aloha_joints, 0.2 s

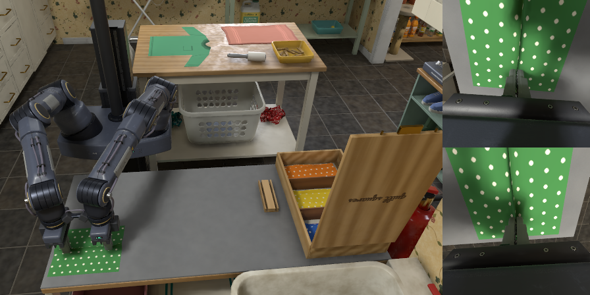R joints -10 74 11 32 -30 81 -70, 674 -76 16, 0 0 -100, 100 0 0, 2. L joints -14 77 5 27 -24 83 -70, 674 47 16, 0 0 -100, -100 0 0, 2. Torso joints 491. Base. Camera 1396 294 946, -78 9 -62, 10 99 2
[-0.247, 1.341, 0.084, 0.469, -0.423, 1.440, -1.223, 0.01, -0.172, 1.290, 0.192, 0.551, -0.529, 1.415, -1.226, 0.01, 0.491, 0.000, 0.000, 0.000]

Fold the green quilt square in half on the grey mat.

[-0.258, 1.309, 0.085, 0.477, -0.421, 1.467, -1.220, 0.00, -0.182, 1.257, 0.194, 0.557, -0.525, 1.442, -1.224, 0.00, 0.491, 0.000, 0.000, 0.000]
